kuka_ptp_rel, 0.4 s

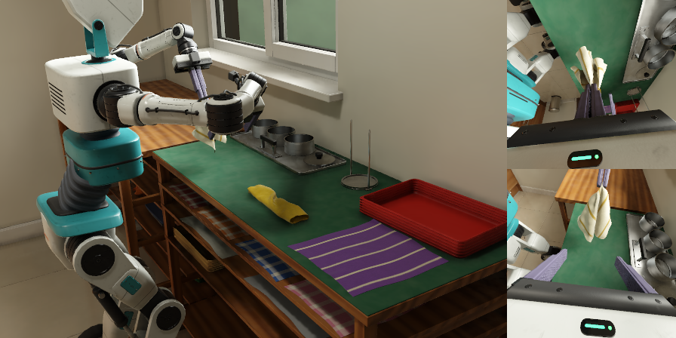R joints 91 62 -90 111 -57 57 -49, 428 -108 158, 2 71 -70, 100 -3 0, 119. L joints 89 46 -69 104 114 -81 146, 435 78 229, -4 -57 -82, 100 -7 0, 2. Torso joints 310. Base. Camera -401 -1705 702, 46 81 -35, 86 -51 -5

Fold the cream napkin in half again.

L: GRIP(4.6)
